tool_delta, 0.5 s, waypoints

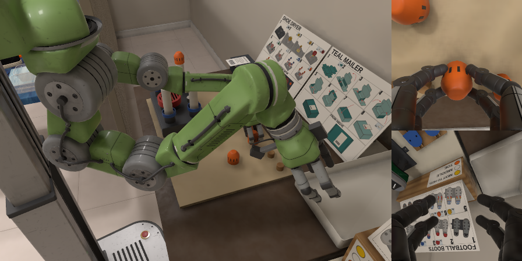R 226 473 391, 56 82 -11, 18 0 98, 60, tips 18 -38 147, 18 38 147, -18 38 147, -18 -38 147. L 178 776 866, 17 98 3, -16 0 99, 24, tips 19 20 145, 18 -20 145, -18 -20 145, -18 20 145. Base. Camera 839, -4 65 76, 100 6 0

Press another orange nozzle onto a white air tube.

R501500499500500500501t500500500i500500500m500500500r500500500 L551568380501503500484t499472486i500541476m500539477r500460477
